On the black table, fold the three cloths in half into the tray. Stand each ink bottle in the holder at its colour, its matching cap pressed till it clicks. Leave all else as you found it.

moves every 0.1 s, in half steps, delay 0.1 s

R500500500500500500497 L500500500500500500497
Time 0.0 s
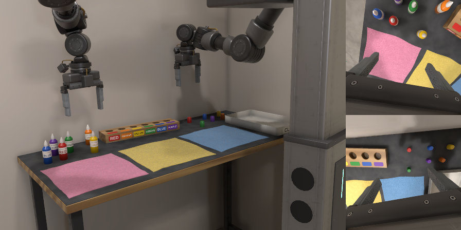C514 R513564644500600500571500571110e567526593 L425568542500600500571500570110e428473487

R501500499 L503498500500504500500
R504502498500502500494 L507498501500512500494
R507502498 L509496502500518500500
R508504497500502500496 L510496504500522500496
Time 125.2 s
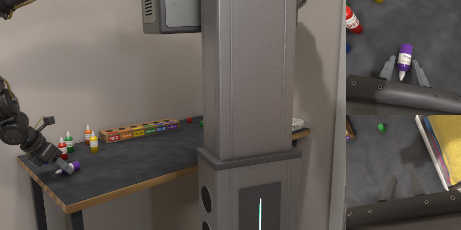C514 R551581604493598519593500536030e608482605 L414608515545577546572500431038e375493467

L500500500499500501496
hold
L500500500500500500496
L500500500500500500496
hold
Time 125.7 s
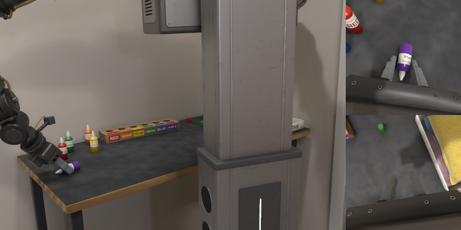C514 R551581604493598519593500536030e608482605 L414608514544577546572500431030e375492467

L501498501500500500496
hold
L500500500500500500496
hold
L501500499500500500496
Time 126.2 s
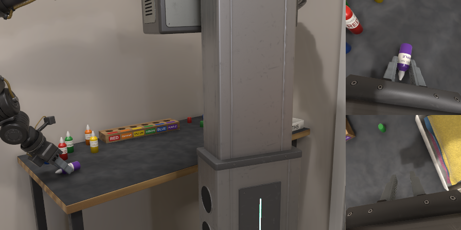C514 R551581604493598519593500536030e608482605 L414608515544577546572500431027e375492467

hold
hold
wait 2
L500492500501500501500
L500484500503502503500
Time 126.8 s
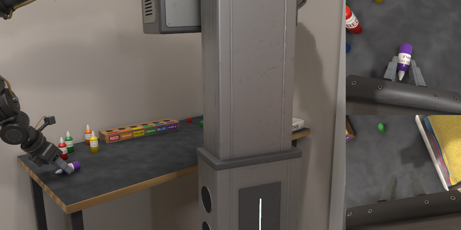C514 R551581604493598519593500536030e608482605 L414608514544577546572500431026e375492467

L501478501502504504500
L501478501502504504500
L503478503502504504500
L504478504502504504500
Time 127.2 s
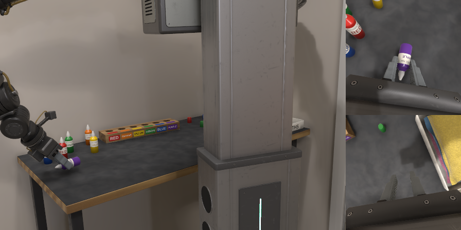C514 R551581604493598519593500536030e608482605 L414603515543578546570503429026e374489466

L504478504502506504500e494480500
L504478504502506504500
L507480504500506506500
L509480505502506507500
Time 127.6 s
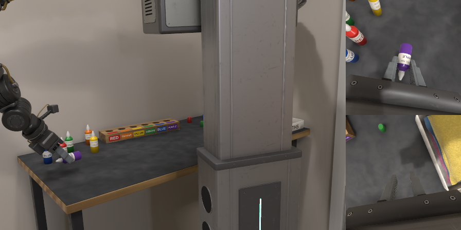C514 R551581604493598519593500536030e608482605 L415599516542579545568506427026e373485465

L510480507503510511500
L512480511505514515500
L516480518505516518500
L522480523507518520500
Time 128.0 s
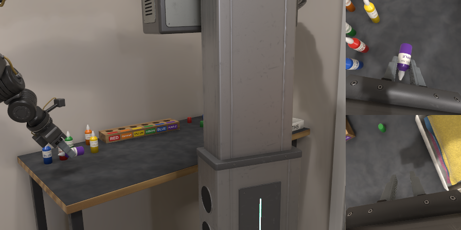C514 R551581604493598519593500536030e608482605 L418595517538581544560514422026e373482464

L530480530507520520500
L534480537507520520500
L540480542507520522500
L543482545507520522500
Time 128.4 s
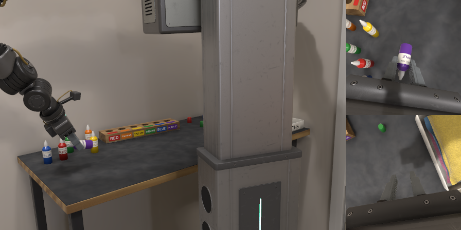C514 R551581604493598519593500536030e608482605 L424591524533584543546525415026e373482466

L546482550507522522500
L548482555508522521500
L551482557507522522500e507526566
L551484557508520524500e509526573
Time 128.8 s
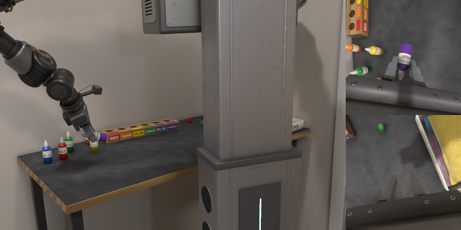C514 R551581604493598519593500536030e608482605 L433587534526587543527536411026e373487475

L551486557508522524500
L549490556508522524500
L545492555508522524500
L542492552508522524500
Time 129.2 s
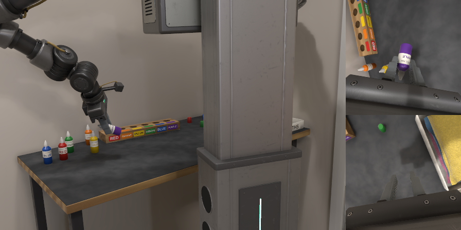C514 R551581604493598519593500536030e608482605 L444585546517588545506544411026e376492490

L539492552505522524500
L538494554505522524500
L537496558508522524500e541508594
L535496559508522524500e545504593
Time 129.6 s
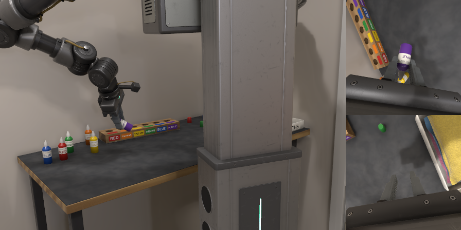C514 R551581604493598519593500536030e608482605 L452583557510588547484548414026e382497508

L535494559508522524500
L534494558507522522500
L534496558505522524500
L531496561507520525500
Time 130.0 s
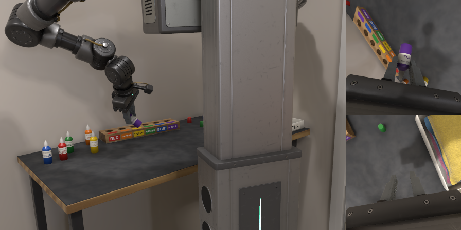C514 R551581604493598519593500536030e608482605 L459582570503586551463548421026e392497526

L532496562508520524500
L532496562508522524500
L531496561507522522500e558492558
L530496560507522522500e558490553
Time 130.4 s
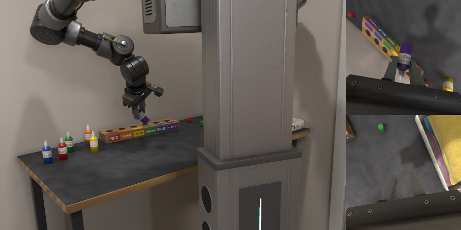C514 R551581604493598519593500536030e608482605 L466582583497583555443544431026e405497540

L531496561507522522500e556490548
L531498558507520522500e556492543
L531498561508520521500
L532498562508520521500
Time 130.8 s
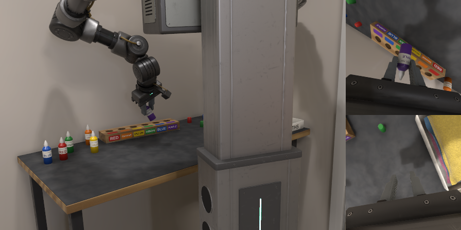C514 R551581604493598519593500536030e608482605 L472581595493579560427537443026e416495551

L533500565507520522500
L533502568507520522500
L533502568508520521500
L534504566507520520500
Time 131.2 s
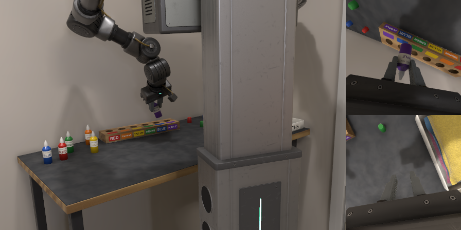C514 R551581604493598519593500536030e608482605 L479582609490575565414526456026e429493558

L531504561507520520500
L528506558507520520500
L524506551507518520500
L518506546508518518500
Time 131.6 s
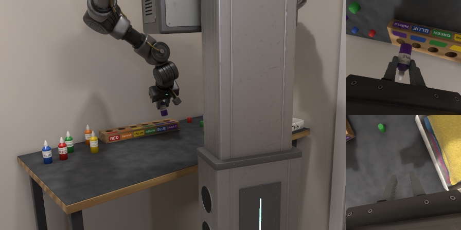C514 R551581604493598519593500536030e608482605 L486583622489570570406515470026e441491563

L513506536506518517500e529506504
L508506529506516517500e515514498
L504508522503510511500e510518495
L501510517503506506500e508516497
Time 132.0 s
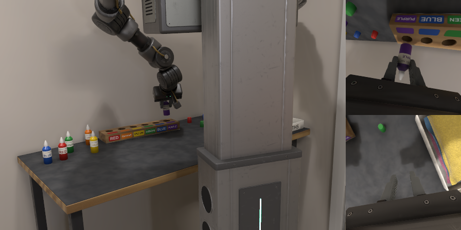C514 R551581604493598519593500537030e608482605 L488584630489565575402504482026e448492564

L501512514e504516496
L500512511500502503500e503518494
L500512508500502503500e503516494
L499514507e503516494
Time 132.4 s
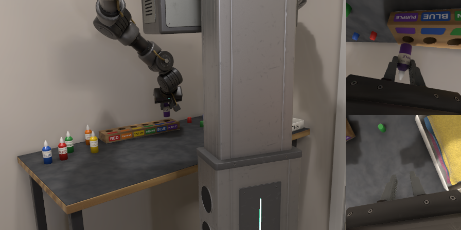C514 R551581604493598519593500536030e608482605 L488587633489565575401502484026e450495563

L500514506501502501500
L500512503501502501500
L499506501501502501500
L499502501
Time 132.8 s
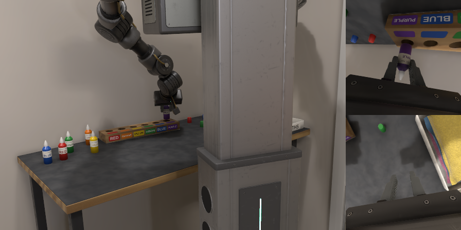C514 R551581604493598519593500536030e608482606 L488590634489564576401501485026e451498563

hold
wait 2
L500500500
L500504500e497508494
L500508500e495514493
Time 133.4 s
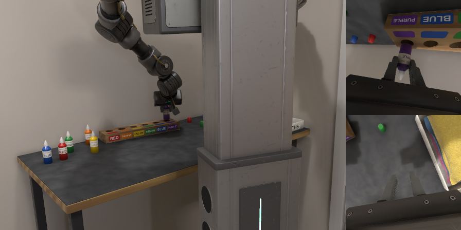C514 R551581604493598519593500536030e608482606 L488590634489564576401501486026e451498563

L497508500e494516492
L499510499e498514493
L500510500
L501510499
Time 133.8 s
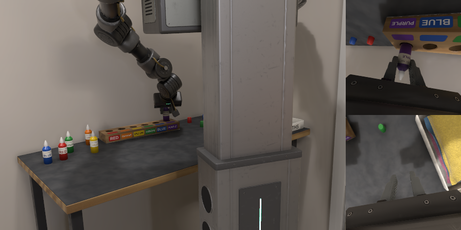C514 R551581604493598519593500536030e608482605 L488592634489564576401500485026e450501561

L501510499
L500510500
L500510500
L500510500
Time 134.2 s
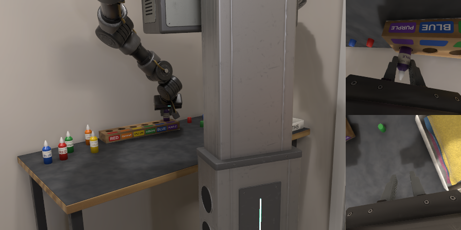C514 R551581604493598519593500536030e608482605 L488594634489564576401501485026e451503560

L500510500
L500510500
L499508499
L499506499
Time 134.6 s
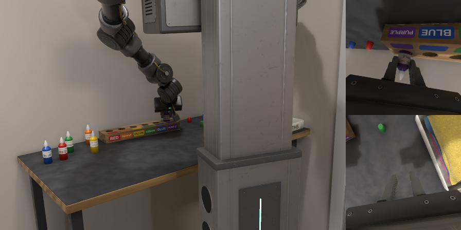C514 R551581604493598519593500536030e608482605 L488596634489564576401501485026e453504560

L499506499
L501506499e497512494
L501506499e494516492
L500500500e501496501
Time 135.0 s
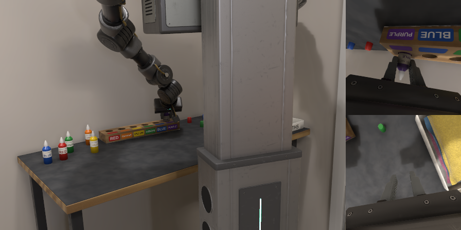C514 R551581604493598519593500536030e608482605 L488597634489563577401500485027e453506559

hold
hold
hold
hold
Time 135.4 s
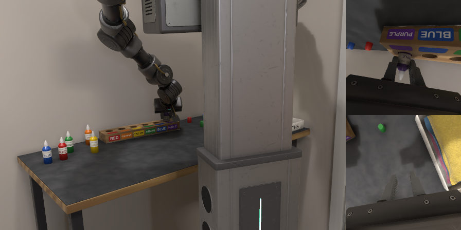C514 R551581604493598519593500536030e608482605 L488597634489564576401500485026e453505559

hold
L500500500500500500514
hold
hold
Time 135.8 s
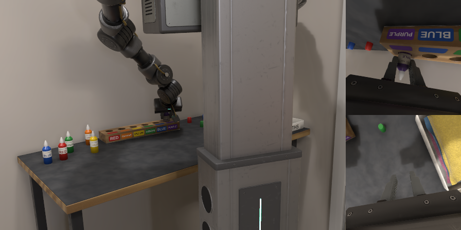C514 R551581604493598519593500536030e608482605 L488597634489564576401501485026e453505559

hold
hold
hold
L502490489
L503482479
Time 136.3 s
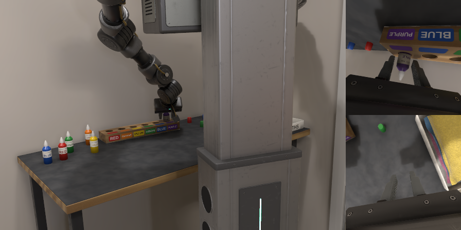C514 R551581604493598519593500536030e608482605 L488597634489564576401501485040e453505559

L503476473
L503476470
L504476471
L505480474
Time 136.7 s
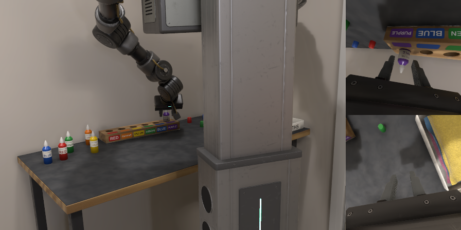C514 R551581604493598519593500536030e608482605 L489593629489564576401501486040e448502560

L504486484
hold
hold
hold
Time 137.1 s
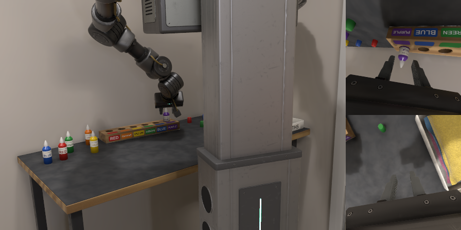C514 R551581604493598519593500536030e608482605 L489590626489564576401501485040e445501560

L498494496500498494497
L497488489500494489500
L494484486498492485500
L494486486499492483500
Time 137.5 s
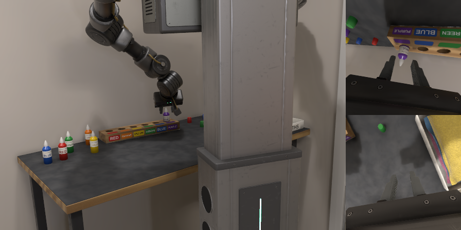C514 R551581604493598519593500536030e608482605 L489588624490565576402506483037e443500560

L494486486499492483500
L492484485499492483500
L492484485499492483500
L492484485501492482500
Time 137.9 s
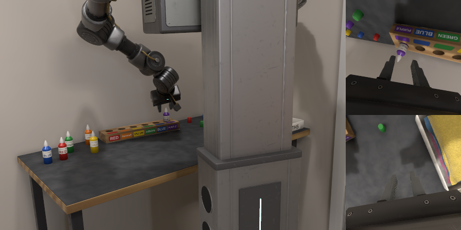C514 R551581604493598519593500536030e608482605 L487585621494566575404517477037e436500558

L491486483501492482500
L488486484501492482500
L488486484499490480500
L488486484499490480500
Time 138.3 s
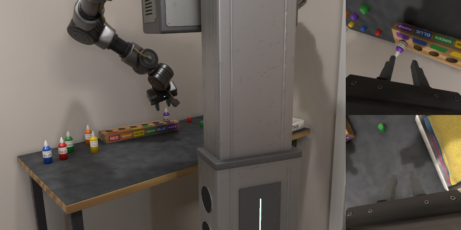C514 R551581604493598519593500536030e608482605 L485582618498567574409530471037e429499556

L486488482499490480500
L484490482499492480500
L482492484499490480500
L481492482499490480500
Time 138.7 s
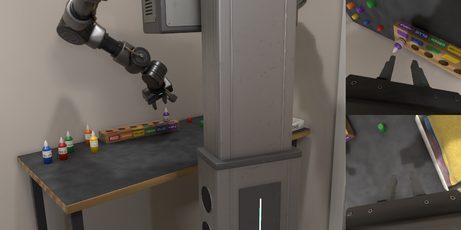C514 R551581604493598519593500536030e608482605 L482579614503567574416542465037e422498552

L478496483496486478500
L475496483495480476500e468504476
L475496483495478476500
L475496483495478476500
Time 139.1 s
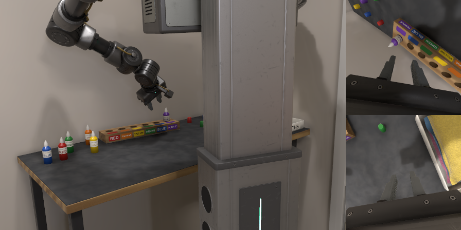C514 R551581604493598519593500536030e608482605 L478578611505569573429554454037e415499547

L471498481493478475500
L469498480493478475500
L467498480493478475500
L468498479492478476500
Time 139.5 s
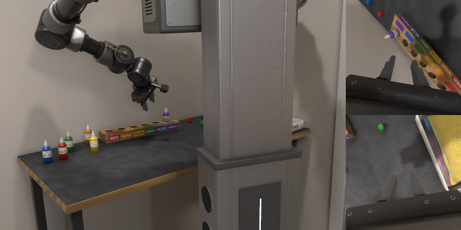C514 R551581604493598519593500536030e608482605 L472578607506571570448562441037e408501541

L465498479493478475500
L465498479493478475500
L462498479493476475500
L462498476493476475500
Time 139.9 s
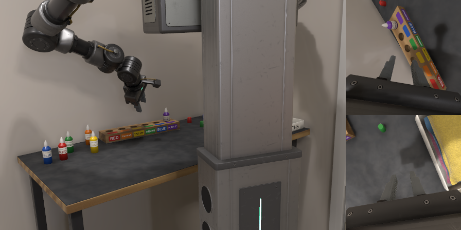C514 R551581604493598519593500536030e608482605 L464577603508573567470566431037e400502533

L461500475493478475500e467494462
L462498476493478475500
L462498476492476473500
L461498475492476473500
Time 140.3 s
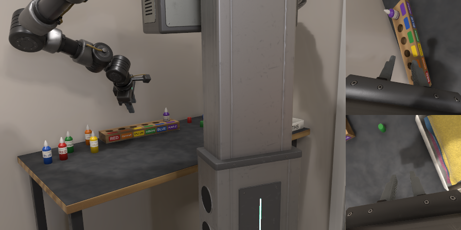C514 R551581604493598519593500536030e608482605 L456577598511575565494566425037e394501525

L461500472492476473500
L461500472493478475500
L461500472493476475500
L461500472493474475500
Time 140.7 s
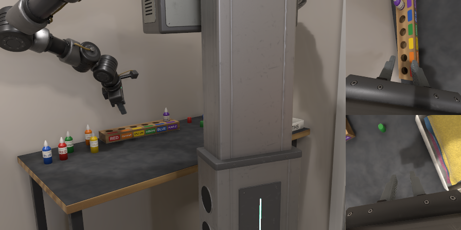C514 R551581604493598519593500536030e608482605 L448577592514576563520560423037e388500515

L460500469492472479500
L459500465492470482500e480484465
L457500464491468483500e482484467
L456500462491468483500e481484464
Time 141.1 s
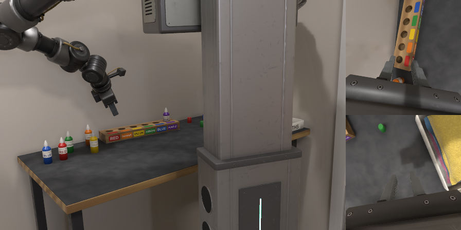C514 R551581604493598519593500536030e608482605 L439577585513578561544551426037e383498507

L457502458489468485500
L456500457489468485500
L457500458491470483500
L457502455491470483500
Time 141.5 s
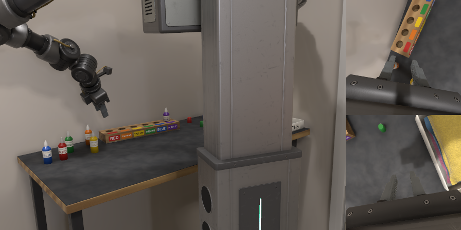C514 R551581604493598519593500536030e608482605 L430577577508581558566540436037e379495499

L457502455491468483500
L460500455491470486500
L460500455491470486500
L460500455491470483500
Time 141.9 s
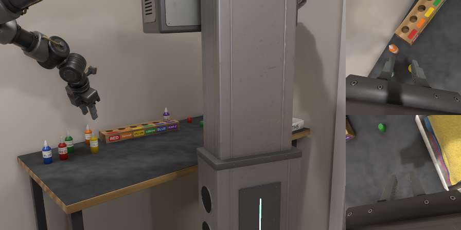C514 R551581604493598519593500536030e608482605 L421577568505584554582528450037e376491490

L461502456491470483500
L463502458491472486500
L464500459491472486500
L466500460491472486500
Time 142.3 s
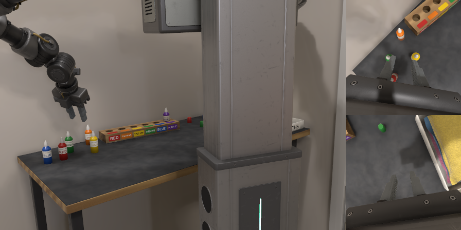C514 R551581604493598519593500536030e608482605 L413578559503587549593515468037e374487482

L469500463492472485500
L470502465492472488500
L469502466492474490500
L472502469494478495500
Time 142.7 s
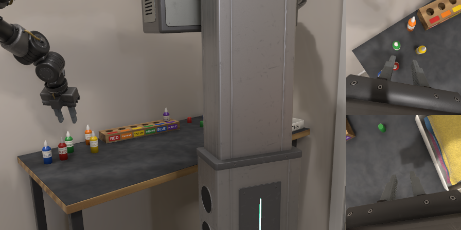C514 R551581604493598519593500536030e608482605 L406578551502589545599504487037e372483476

L473504470497480497500
L473506470497480497500
L475506471496480499500
L476506473496480499500
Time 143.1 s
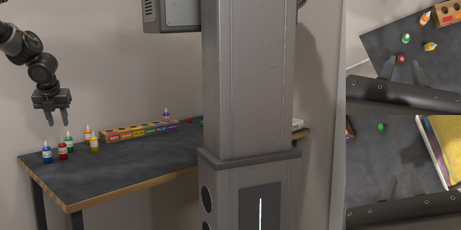C514 R551581604493598519593500536030e608482605 L401579545498591542600501502037e372481471

L476508473497480500500
L478508474499480499500
L481508477497482497500
L481508477497482497500
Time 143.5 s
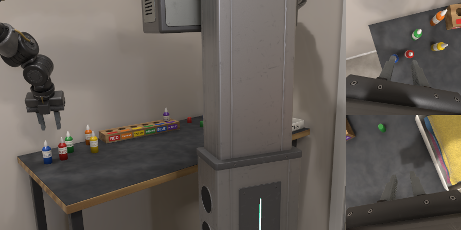C514 R551581604493598519593500536030e608482605 L396580539493592540599501516037e372479468

L481508477497484500500
L482508478497484500500
L490504488
hold
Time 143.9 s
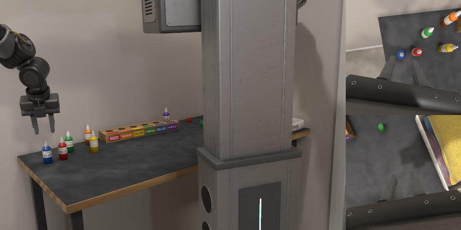C514 R551581604493598519593500536030e608482605 L392582535489592537596500527037e372479466

hold
L500500500
hold
L499504501
L499510504
L499518507
L499526510499498499500e501516520
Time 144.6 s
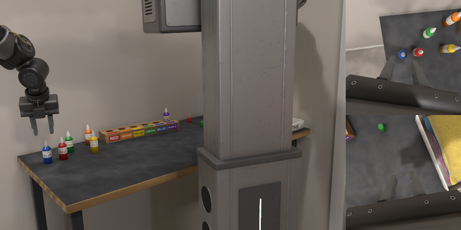C514 R551581604493598519593500536030e608482605 L392583535489592537596500528037e372479466

L498534511e501518525
L498538514
L496540510
L498542509
